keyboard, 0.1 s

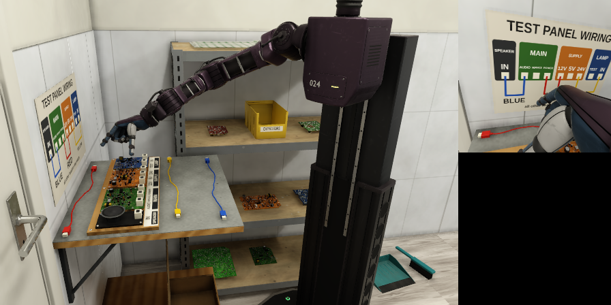R -321 372 951, -31 80 -52, -93 -13 35, 61, tips 13 -11 103, 13 89 104, 5 37 63, -8 34 56, -18 33 50. Base. Camera 1434, 1 37 93, 100 -2 0

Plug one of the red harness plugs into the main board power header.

> x1 B -1 -12 1.7
